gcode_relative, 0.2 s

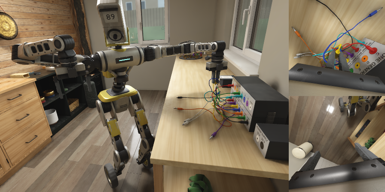R 314 -344 260, 0 0 -100, 0 100 0, 110. L 450 440 168, 2 -1 -100, 42 91 0, 13. Base. Camera 1064 -433 507, -80 47 -38, 53 85 -6

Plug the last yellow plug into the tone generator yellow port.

T2 G91 G1 X11.1 Y2.0 Z2.4 A-1.6 B-4.0 C18.8 S0.0
